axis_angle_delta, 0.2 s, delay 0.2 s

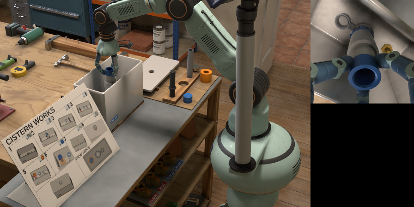R 586 -4 216, -1 0 -100, -7 100 0, 28, tips 0 -20 145, 21 12 146, -18 12 145. Base. Camera -378 1398 1162, 39 -74 -55, -88 -47 -1

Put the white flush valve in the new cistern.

position: 0.0 0.2 -1.0; rotation: 0.73 0.34 0.59 0.3; gripper: 2.6; thumb: 0.1 3.3 -2.1; index: -4.2 -2.6 -4.0; middle: 4.2 -2.2 -3.7
base: 0.0 0.0 0.0
